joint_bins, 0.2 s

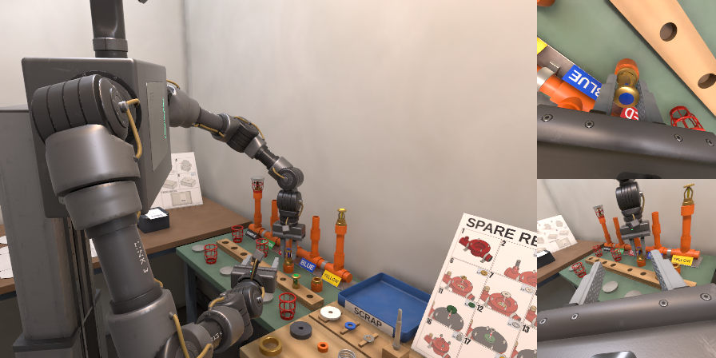R joints 14 19 -68 93 -3 10 -161, 369 112 185, 31 95 0, 95 -31 0, 66. L joints 65 44 -106 73 -52 -8 -1, 497 410 52, 1 0 -100, -87 50 -1, 28. Torso joints 902. Base. Camera 268 -837 668, 12 96 -25, 99 -12 1

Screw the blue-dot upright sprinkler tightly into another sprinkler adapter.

128 128 128 128 128 128 128 154 131 132 130 137 125 126 130 2 128 128 128 128
